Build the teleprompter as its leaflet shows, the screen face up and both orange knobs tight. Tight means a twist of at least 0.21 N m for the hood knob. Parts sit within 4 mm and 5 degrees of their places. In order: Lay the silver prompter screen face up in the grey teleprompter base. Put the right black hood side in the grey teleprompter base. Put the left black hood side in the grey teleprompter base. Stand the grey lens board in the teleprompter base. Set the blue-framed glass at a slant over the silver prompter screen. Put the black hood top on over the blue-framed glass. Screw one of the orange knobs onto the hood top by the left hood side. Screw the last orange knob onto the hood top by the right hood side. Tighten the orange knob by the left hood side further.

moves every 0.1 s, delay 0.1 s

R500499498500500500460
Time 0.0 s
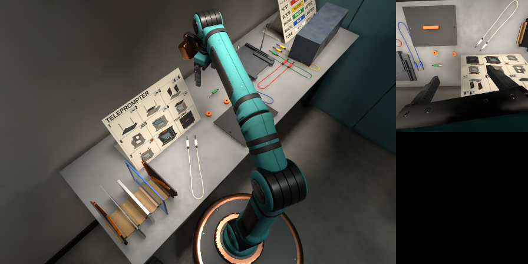C557 R509679436500600500446500416110

R496500492500500500460
R489503481500501500460
R480506467500502500461
R472509454
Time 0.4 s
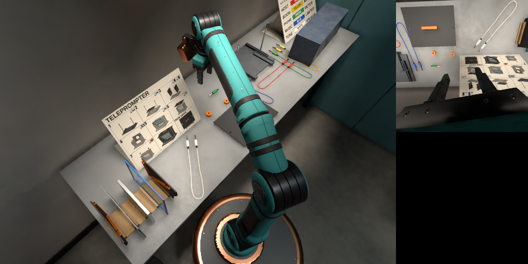C557 R507680433500600500446500416049

R467512445500502500500
R464513441500503500500
R464514439
R463514439500503501500
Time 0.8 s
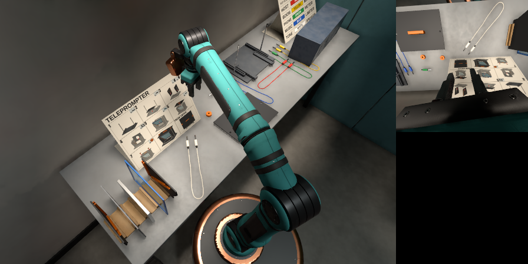C557 R496684416501600500443500418037

R463514439500503501500
R462514439500503501500
R462513439500503501500
R462513440500503501500
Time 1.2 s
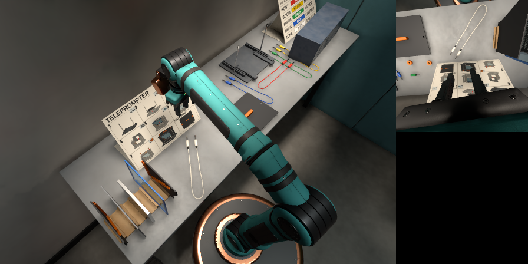C557 R484689396501600500441501419037

R463513440500503501500
R463513440499503500500
R463513439499503500500
R462513439499503501500
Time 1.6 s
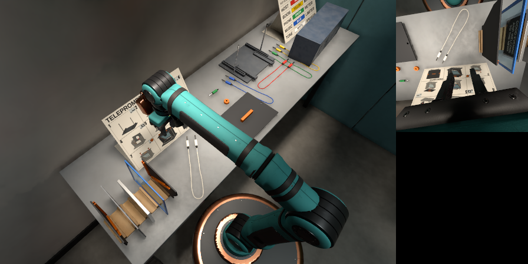C557 R471694376501600501438501421037

R462513439500503501500
R462513440500503501500
R462514440500503501500
R462515440499503501500
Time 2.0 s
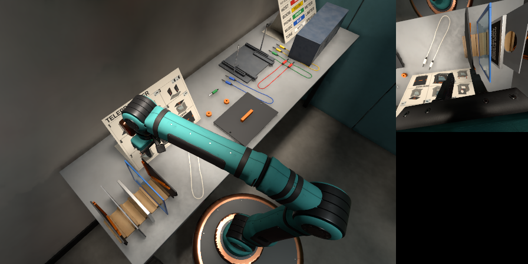C557 R458698357501600502435502424037

R463518440499503501500
R465521441499504500500
R469529445
R474538451499503500500
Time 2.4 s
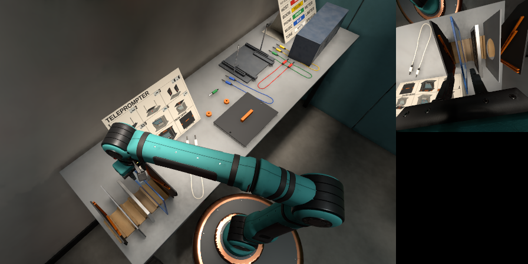C557 R446705337501600502433502426037

R481543461499503501500
R489543473
R496532485
R500519493
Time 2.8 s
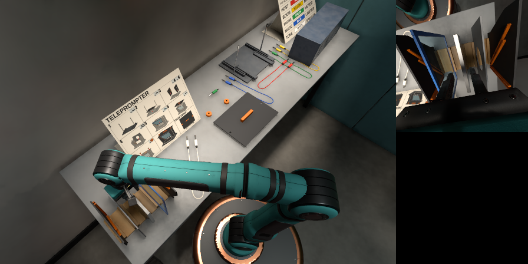C557 R440718325501600501431501428037

hold
R501501499500500500500
hold
hold
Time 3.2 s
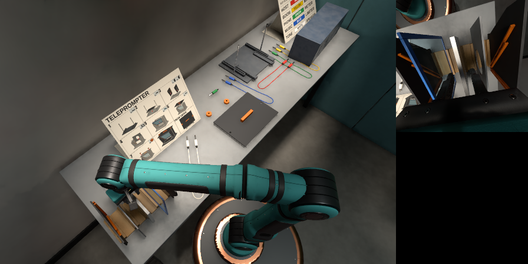C557 R440722324500600501430501428037

hold
hold
R502498500
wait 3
R501500500
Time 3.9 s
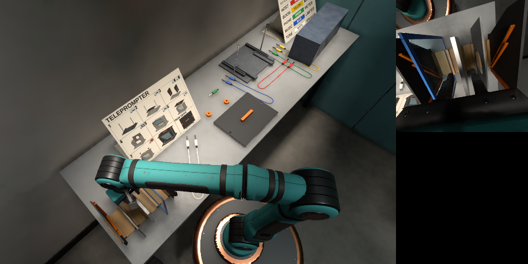C557 R440722324501600501430501428037

R502506500
R503513500
R503522501499500501500
R503526501
R503523501
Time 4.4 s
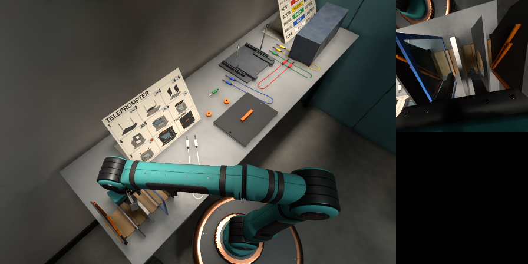C557 R440725324501600501430501428037

R502516500
R502508500
hold
hold
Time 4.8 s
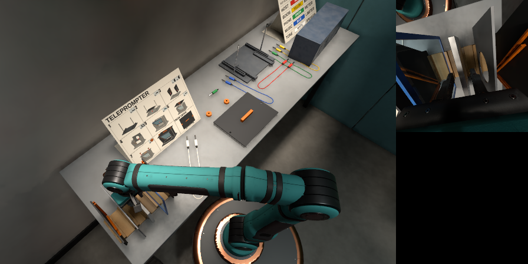C557 R441732324500600500430500428037

R501499499500500500463
hold
hold
hold
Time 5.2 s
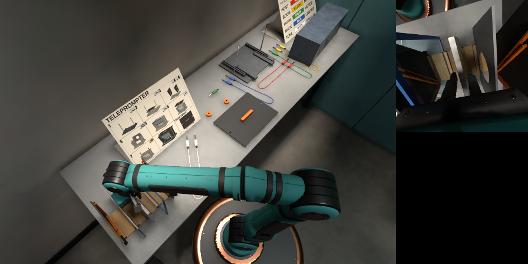C557 R441732324500600500430500428012

R501498500
R501495500
R501490500
R501482500
R501475500
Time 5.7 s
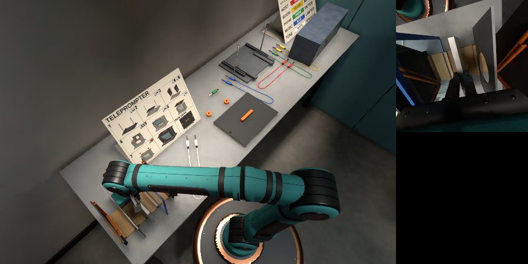C557 R441732324500600500430500428012

R501475500
R501479500
R501487500
hold
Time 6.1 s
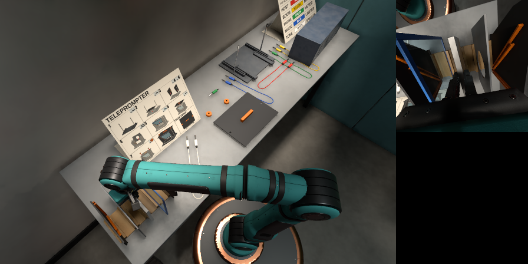C557 R441725324500600500430500428012

hold
hold
R501492500
R501484500
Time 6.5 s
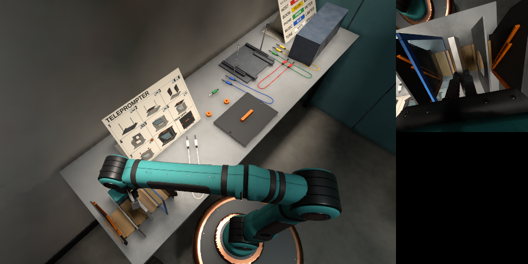C557 R441724324500600500430500428012

R501469500
R501456500
R501445500
R501439500
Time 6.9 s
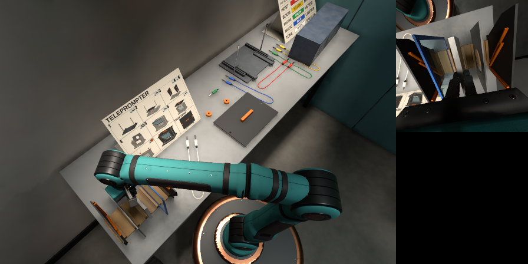C557 R441714324500600500430500428012

R501436499
R501435499
R501438499
R501443500
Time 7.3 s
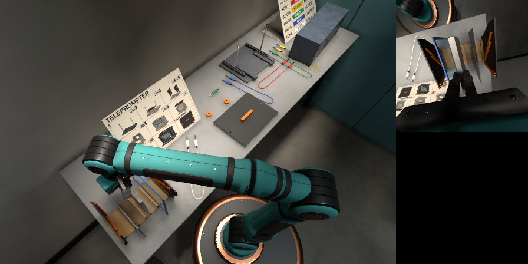C557 R441693324500600500430500428012

R501455500
R501468500
R501482500
hold
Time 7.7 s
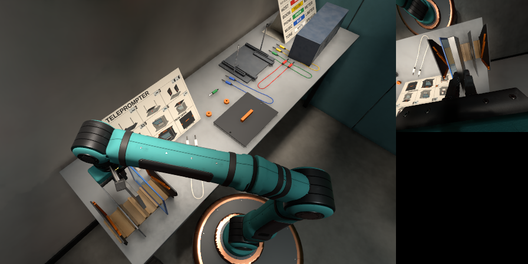C557 R441680324500600500430500428012

hold
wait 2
B499495500
B497487500
R502497501 B495477500
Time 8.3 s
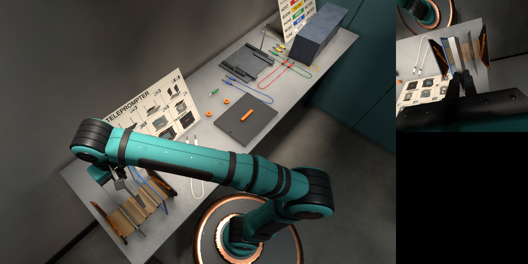C557 R441679324500600500430500428012

B494468500
B492459500
B490451500
B488444500
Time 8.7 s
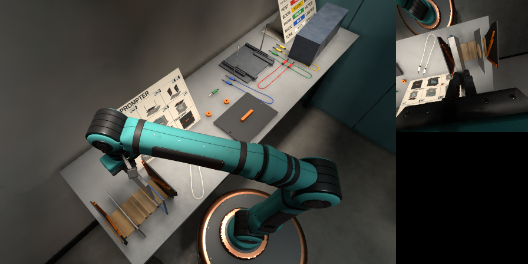C557 R449679333500600500430500428012

B487438499
B486433499
B486430500
B486428500
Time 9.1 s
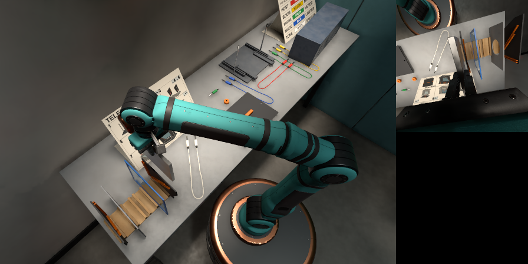C557 R467679351500600500430500428012

B485426500
B485426499
B485428500
B486432500
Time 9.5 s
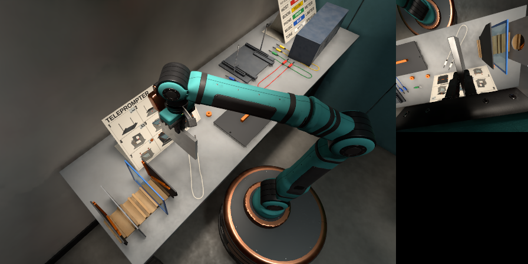C557 R488679373500600500430500428012

B487436500
B488442499
B489448499
B491456500
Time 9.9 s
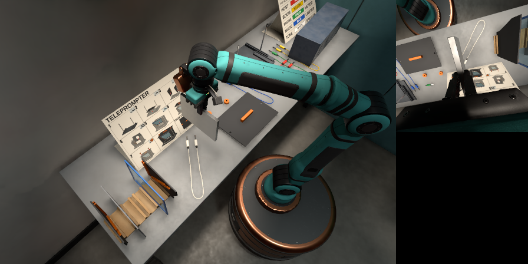C557 R506679392500600500430500428012

B493464500
B495473500
B497483500
hold
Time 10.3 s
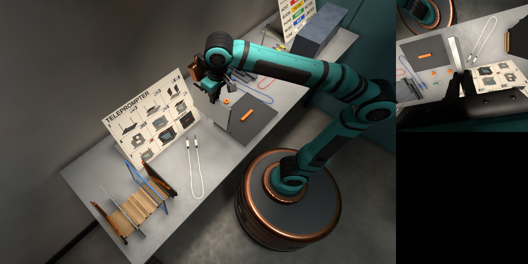C557 R517679404500600500430500428012

hold
hold
R505500504500504500500 B500499500
R509501509500510500500
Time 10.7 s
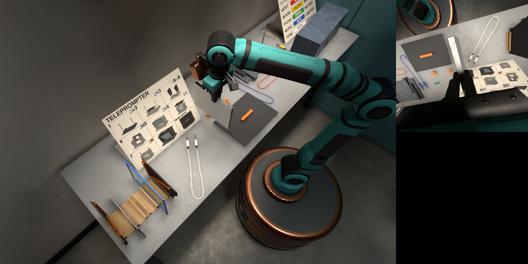C557 R518679404500600500430500428012

R514504516501516499500
R517506519501520499500
R518508522501522498500
R520509523501524498500
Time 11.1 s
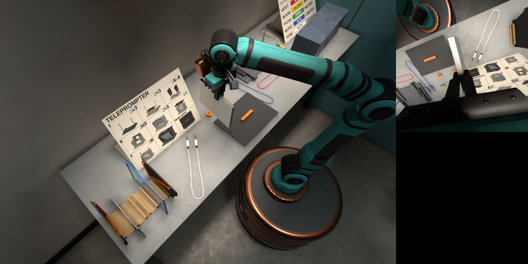C557 R522680409501600500420501440012

R520508523501524497500
R521508523502524497500
R520508523502524497500
R520508524502524497500
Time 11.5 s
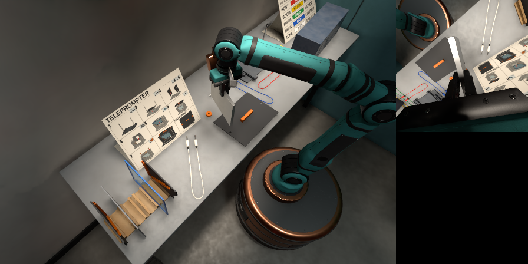C557 R528684416504600500407504464012

R520509524501525496500
R520509523501524496500
R520508522501524496500
R520508522501524496500
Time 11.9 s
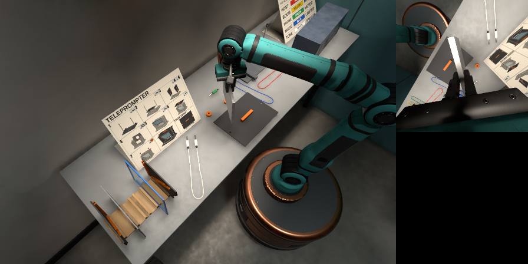C557 R534688424508600499401508491012

R521508522500524496500
R521508523499524495500
R521508523499524495500
R521508523499524495500
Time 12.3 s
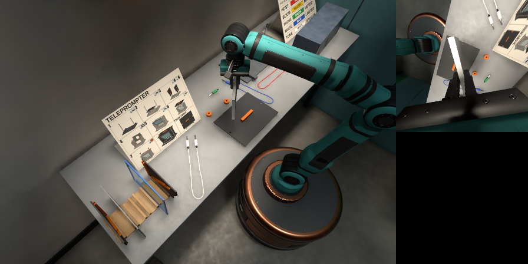C557 R541691432512599496403513519012

R520508522499524495500
R520508521499524495500
R520508521498524495500
R520508521497524495500
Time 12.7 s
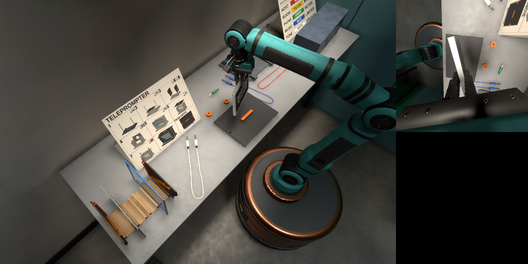C557 R548694439516598490413518545012

R520508522497524495500
R520508522496523495500
R520508521496523495500
R520508521496523495500
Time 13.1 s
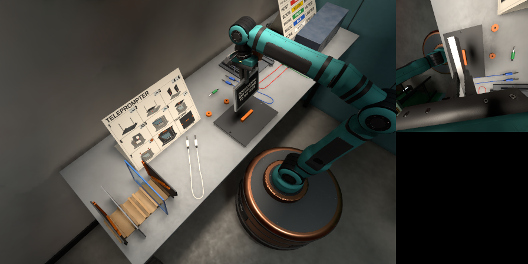C557 R554698446517597482429525566012

R519508521496524496500
R518508521495524496500
R517508521494524496500
R517508520494523497500
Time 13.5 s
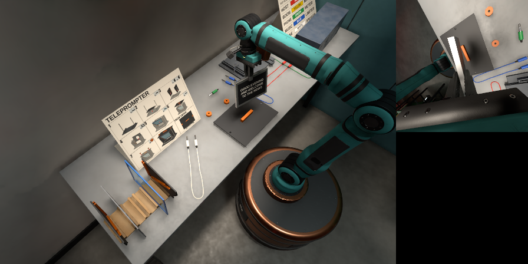C557 R560701454515595472451531581012

R516508520494523497500
R516508520494523498500
R515508521494524498500
R515508521493524498500
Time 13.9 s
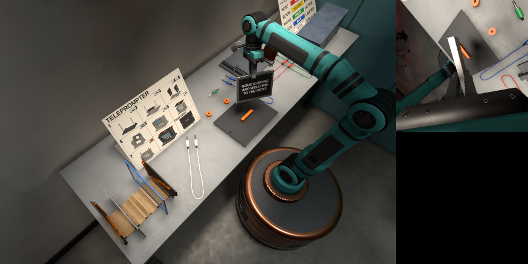C557 R565705460508592462475539589012

R515508520493523499500
R515508520493523499500
R514508521493523500500
R514508521493523500500
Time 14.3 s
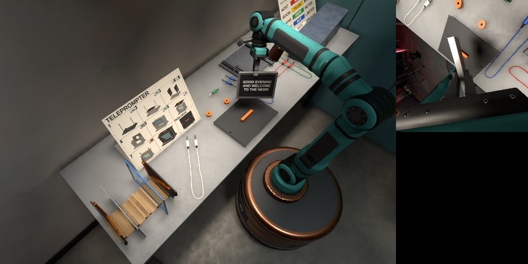C557 R570708467497589454500546589012

R514507522493523501500
R515507522493523501500
R515507522493523502500
R516508523493523502500
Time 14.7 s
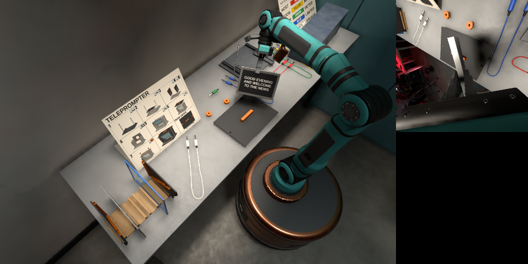C557 R575711475483585450523553582012

R517508523493523503500
R518508524493524503500
R518508525494524504500
R519508525494524504500
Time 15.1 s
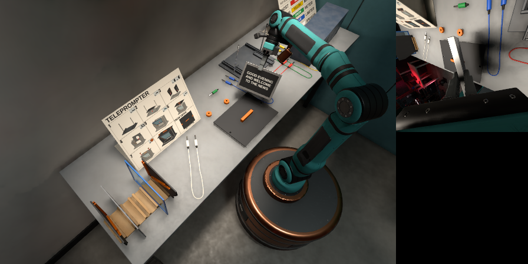C557 R580715483467580450542560568012

R520508526495523504500
R521508526495523505500
R522508527495523505500
R522508527495523506500
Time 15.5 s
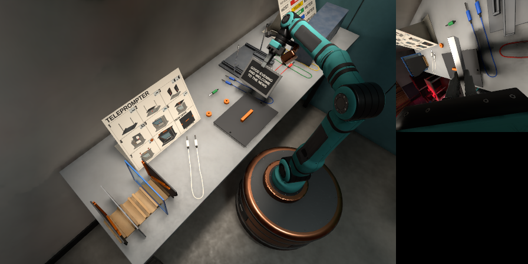C557 R586718492450575457555566551012

R522508528496523506500
R521508528496524506500
R520508528497524506500
R519508527497524507500
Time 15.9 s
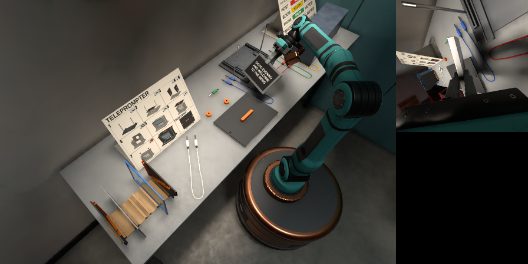C557 R593721502435570470562572532012

R518508527498523507500
R517507527499523507500
R514507526500523507500
R512507525500523507500
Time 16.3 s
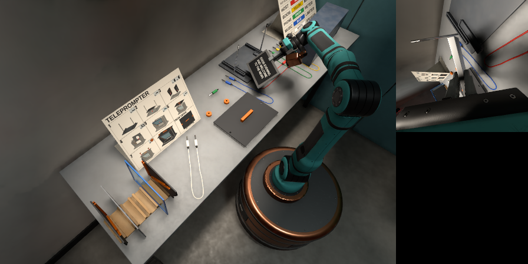C557 R599725511424564487563577513012

R509507524501524508500
R507506524501524508500
R505506523502524508500
R503507522502523507500
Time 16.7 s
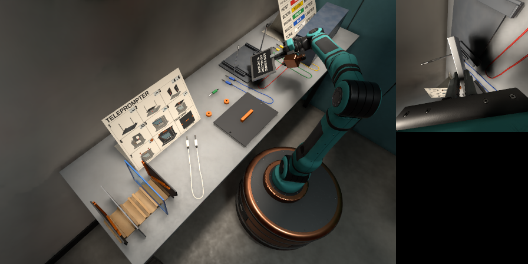C557 R603728520419557510557582497012

R501507521502523507500
R499508520502523507500
R497507519502523508500
R496509518502523508500
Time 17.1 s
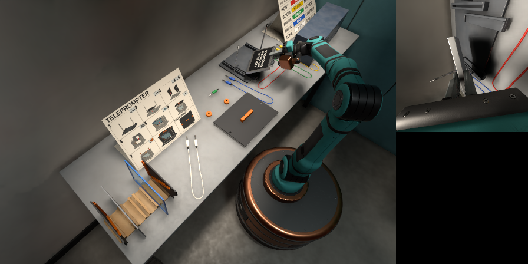C557 R604731528421551533548586484012

R494510517502523507500
R494512516502521506500
R495514512502517505500
R496515507502512504500
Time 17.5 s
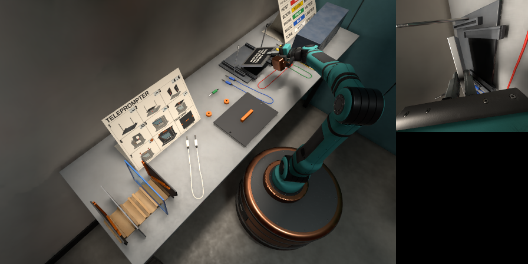C557 R602735535429544555536590474012

R497510503501507503500
hold
R499499499501501501500
hold
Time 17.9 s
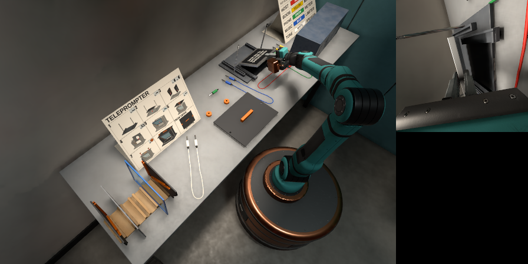C557 R601739537434542563530591471012

hold
R500498498501500502500
hold
hold
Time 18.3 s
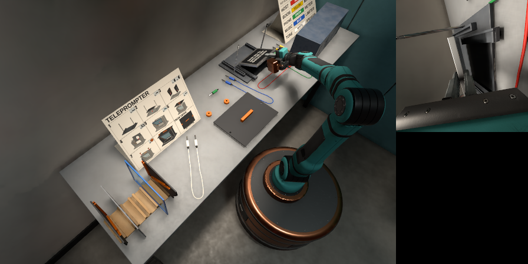C557 R601739537434542563530591471012

hold
R499499498
R498501497501500502500
R497504496
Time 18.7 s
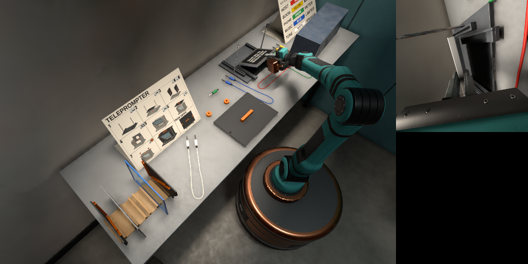C557 R601740537434541563529591472012

R497506495
R498508496
R499508497
R500506499
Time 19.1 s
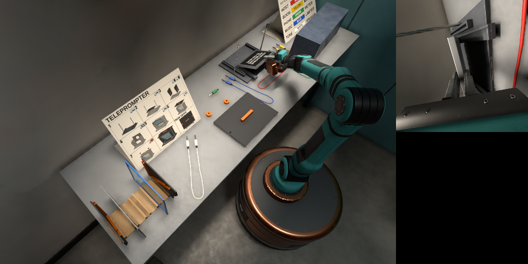C557 R600743536434540563529592472012

R500503499
R500501499
hold
hold
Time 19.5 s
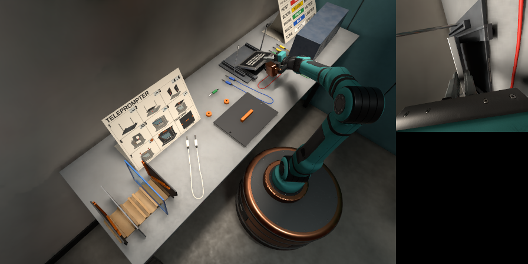C557 R600744536434540564528592472012

hold
R499498500499500500526
R498497501499500500540
R497497502500500500540
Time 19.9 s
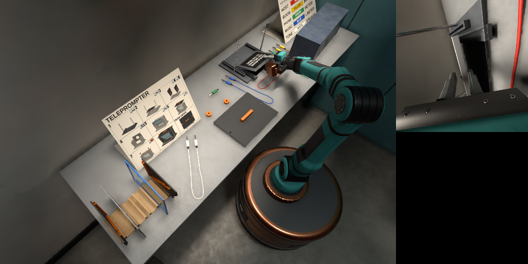C557 R600744536434540563529592472037

R497499502
R498505500
R500512499500500500500
R500516499
